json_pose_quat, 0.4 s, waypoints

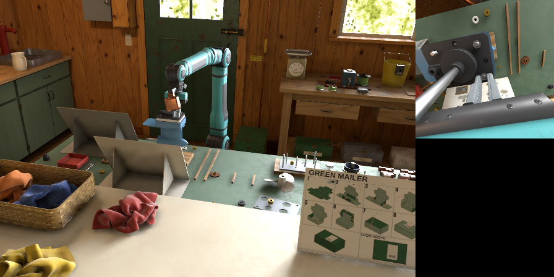R 610 -122 284, 0 0 -100, -3 100 0, 14. Base. Camera 2325 427 967, -89 -20 -41, -22 97 2
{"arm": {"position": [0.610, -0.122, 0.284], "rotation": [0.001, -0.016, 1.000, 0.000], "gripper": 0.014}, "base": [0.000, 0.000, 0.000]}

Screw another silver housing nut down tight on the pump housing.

{"arm": {"position": [0.609, -0.119, 0.284], "rotation": [0.001, -0.171, 0.985, 0.000], "gripper": 0.013}}
